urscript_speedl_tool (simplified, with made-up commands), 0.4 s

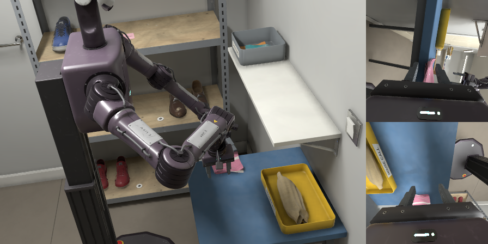R 35 1048 1174, 3 98 18, -99 5 -12, 60. L 112 1205 1470, 36 21 -91, 9 -98 -19, 45. Base. Camera 1207, -5 57 82, 100 9 0

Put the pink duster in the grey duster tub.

right: speedl(in_tool([0.000, 0.000, 0.000, 0.00, 0.00, 0.00]), a=5)
right: rq_move(115)
left: speedl(in_tool([-0.002, 0.006, 0.011, 0.00, 0.00, 0.00]), a=5)
left: rq_move(151)
set_base([0.000, 0.000, 0.000])
